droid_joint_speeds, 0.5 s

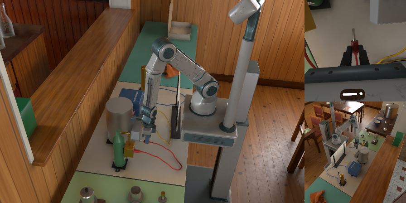R joints -30 40 3 134 -29 5 61, 360 187 850, 3 0 -100, 0 -100 0, 16. Torso joints 600. Base. Camera 176 1399 2045, 11 -80 -60, -99 -15 3

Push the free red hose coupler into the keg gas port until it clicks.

[0.11, -0.02, 0.03, 0.06, -0.08, 0.00, -0.12, 1.00, 0.000, 0.000, 0.000, 0.000]
